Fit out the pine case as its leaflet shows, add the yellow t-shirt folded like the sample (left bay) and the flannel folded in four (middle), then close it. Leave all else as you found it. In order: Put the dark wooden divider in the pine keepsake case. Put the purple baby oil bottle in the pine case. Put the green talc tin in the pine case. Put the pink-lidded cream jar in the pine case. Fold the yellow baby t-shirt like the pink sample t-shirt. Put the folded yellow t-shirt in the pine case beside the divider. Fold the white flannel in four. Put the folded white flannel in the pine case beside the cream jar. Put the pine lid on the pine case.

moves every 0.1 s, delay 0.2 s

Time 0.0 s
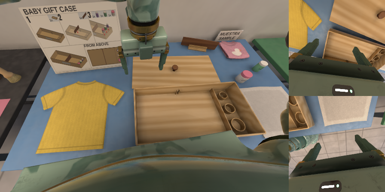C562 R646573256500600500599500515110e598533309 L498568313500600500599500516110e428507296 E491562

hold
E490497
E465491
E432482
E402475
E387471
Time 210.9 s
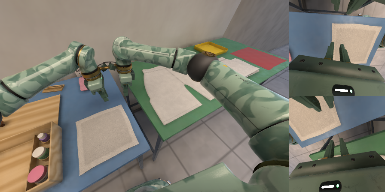C548 R477595343492599489472509596018e547545322 L452596333512599495529491405019e403548278 E483548

E563517
hold
hold
hold
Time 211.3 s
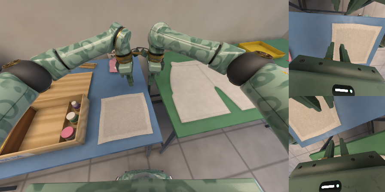C553 R511594346489599491502509600018e573543305 L485594344510599491499491400019e422547306 E501553

hold
hold
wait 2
R497500496500497500500 L498499499500502500500
R493500491501494500500 L495500499501504500500
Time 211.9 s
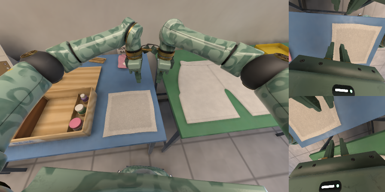C554 R518593345489599492507509599018e577543301 L492594344510599491493491401019e426547310 E504554

R489499486501491500500 L492500498501507500500
R486499482501488500503 L489500498501510501503
R482500479502486499500 L487499498502512501500
R480501477502484499500 L486500497502513501500
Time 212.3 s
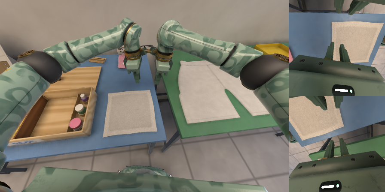C554 R515593342490599492499508600018e576544301 L490594344509599491487492401019e424546310 E504554

R479501475502483500500 L485500497502513501500
R479500475502483500500 L486500498502514500500
R480500476502483499500 L486500498502514500500
R479500476501483499503 L485500498502514501503
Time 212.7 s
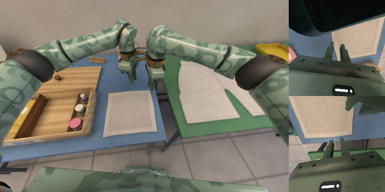C554 R506594332492599493476505597021e573545301 L484594343506600492468495405022e419544309 E504554

R479500475501483500500 L485500497502514501500
R479500475502483500500 L486500497502514501500
R479500475502483499500 L486500498502513501500
R479500476502483499500 L485500498502513501500
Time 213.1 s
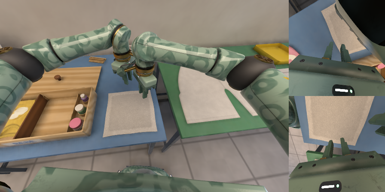C554 R497594322495600494451503587024e567545302 L477595342504600494449497414025e413543308 E504554

R479500476502483500500 L485500498502514501500
R480500476502482500503 L486500498502514501500
R480500476502483500500 L486500498502514501503
R479500475502483500500 L486500498501513501500
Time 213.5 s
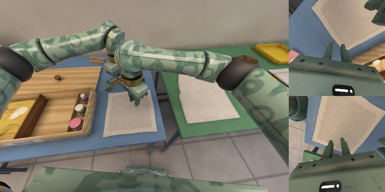C554 R488595311498600496430501572024e560546303 L471595342502600497432499427025e408541306 E504554

R479501476502483499500e477506497 L486500498501513501500
R479502477501483499500 L486502497502514501500
R479505480501483500500 L486507497502514500500
R480509483501483501500 L487511498500513500500
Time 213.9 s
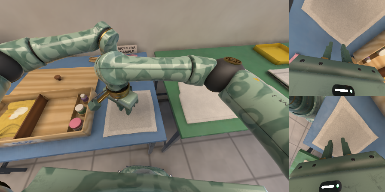C554 R478595301500600499414500550027e550547302 L465595341500600499418499443028e403539304 E504554

R480512485500483501500 L488513498500513500500
R481513486500483500500 L488514498500514500500
R480514486500483500500 L488515497500514500500
R481514487500484501500 L489514497500513500500
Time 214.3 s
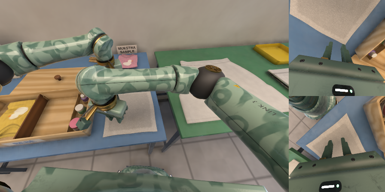C554 R469599293500600500403500526027e540552299 L459600340500600500408500461028e398540301 E504554

R483512488500485501500 L490513498500512500500
R485510490501487500500 L491511498500511500500
R488508492501490500500 L493508498500508500500
R492505494500493501500e493510493 L495505498501505500500
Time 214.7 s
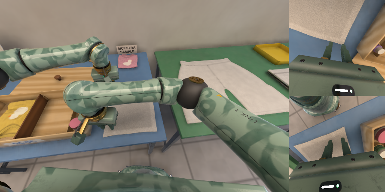C554 R461605288500600499400500501027e532558295 L454606339500600500402500481028e395543299 E504554

R497502497 L498502499
L500500500500501500500
R500500500 L500500500
hold
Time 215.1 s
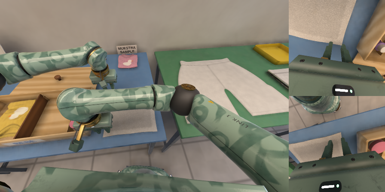C554 R457608286500600500400500490027e528562292 L451609339500600500401500490028e393544298 E504554

hold
hold
R500501500 L500501499
R500504501 L500504499
R501508502 L499508499
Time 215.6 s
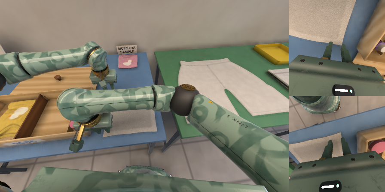C554 R457608286500600500400500490027e528562292 L451609339500600500400500490028e393544298 E504554

R501511502 L499511500
R501513503 L499513499
R501514503 L499514498
R501513501 L500513499
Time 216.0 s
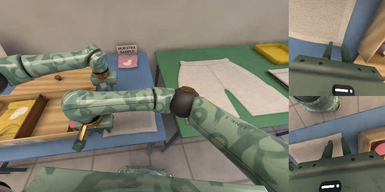C554 R457612287500600500400500490027e528564291 L451613339500600500401500490028e393545297 E504554

R501511500 L500511500
R500508500 L500508500
R500506500 L500505500
L500502499
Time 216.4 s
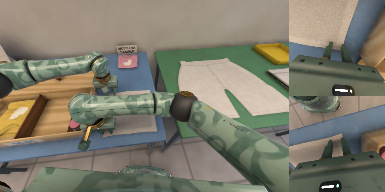C554 R457618288500600500400500490027e529568290 L451619339500600500400500490028e394548297 E504554

L500501499
hold
R500500499
hold
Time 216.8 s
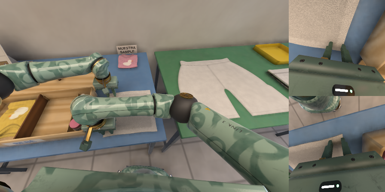C554 R457619288500600500400500490027e529569290 L451620339500600500400500490028e394549297 E504554

hold
R500501500
R500502500500500500496 L500502499500500501496
L501502499
R502501500500500500490 L502502500500500500495
R503501500 L503502500
R503501500500500500496 L503501500499500500494
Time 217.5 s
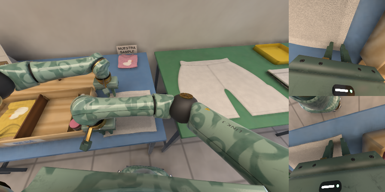C554 R457620288500600500400500490018e529569290 L451620339500600500400500490019e394549298 E504554

R503501500 L503502499
R503502500500500500493 L503502499500500500493
R503501500500500500493 L504502500500500500493
R504501500500500500495 L504503500500500500495
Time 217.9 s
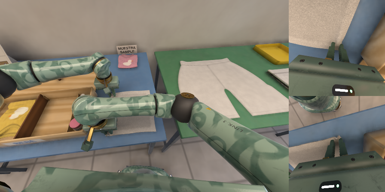C554 R459620288500600500400500490009e530569290 L452620339500600500401500490009e395549298 E504554

R503502500500500500495 L503503500500500500495
hold
R501501500
L500503500
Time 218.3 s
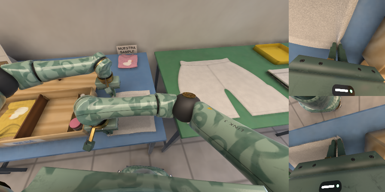C554 R459620288499600501400499490007e531569291 L453620339500600499401499490007e396549299 E504554

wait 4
R501499500 L501500500
R502495500499500500500 L501496500
R502490500499500501500 L502491500500500501500
R503486499500500502500 L503486500500500503500
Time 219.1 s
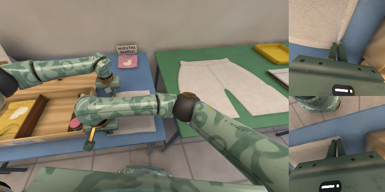C554 R460619288499600501400499490007e532569291 L453619339500600499401500490007e396549299 E504554

R505483499500500504500 L506483500501500504500
R507482500499500505500 L508482501501500505500
R509482501499500506500e517501506 L508482501501500507500
R510483501499500507500 L509483501501500507500
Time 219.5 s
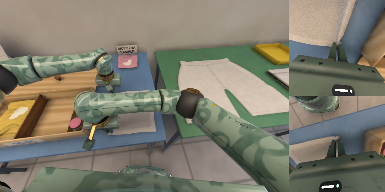C554 R461614288496600500401496490007e535567293 L455614339496600500401496490007e398546300 E504554

R511484500498500507500 L510483501501500507500
R511484500498500506500 L511484501501500508500
R512486500499500506500 L513486501501501508500
R514488501499500507500 L515488501501501507500
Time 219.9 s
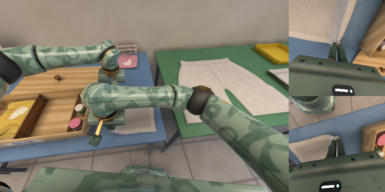C554 R465606288485599499402485491007e543566295 L458606339486599501401486490007e404540304 E504554

R516490501499499507500 L516489501501501507500
R516491501499500507500 L516490501502501507500
R514491501499500507500 L514491501502500507500
R512492501499500506500 L512492501501500506500
